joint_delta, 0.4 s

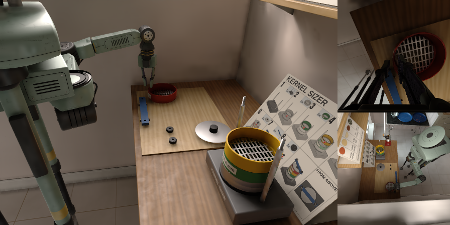R joints -89 99 80 98 80 98 -65, 625 321 88, 0 0 -100, 81 -58 0, 20. Torso joints 577. Base. Camera 176 -667 593, 42 73 -54, 87 -49 1

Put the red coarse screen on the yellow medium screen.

R496474532517529471495500 B500500500
